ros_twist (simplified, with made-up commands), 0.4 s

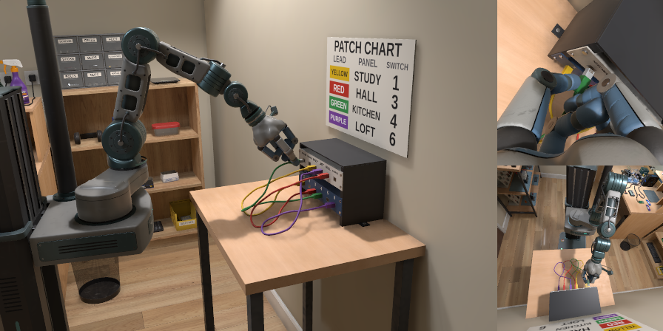R 601 92 978, 61 -10 -78, 3 -99 15, 8, tips 0 -12 157, -15 0 129, 0 14 160, 23 0 97. Base. Camera 233 -1149 1372, 18 94 -30, 98 -20 -4

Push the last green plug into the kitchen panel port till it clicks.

twist: {linear: {x: 0.007, y: 0.000, z: 0.000}, angular: {x: 0.00, y: 0.00, z: 0.00}}
gripper: {position: 0.000}
thumb: {thumb_x: 0.000, thumb_y: 0.000, thumb_z: 0.000}
index: {index_x: 0.000, index_y: 0.000, index_z: 0.000}
middle: {middle_x: 0.000, middle_y: 0.000, middle_z: 0.000}
ring: {ring_x: 0.000, ring_y: 0.000, ring_z: 0.000}
cmd_vel: {linear: {x: 0.000, y: 0.000}, angular: {z: 0.000}}
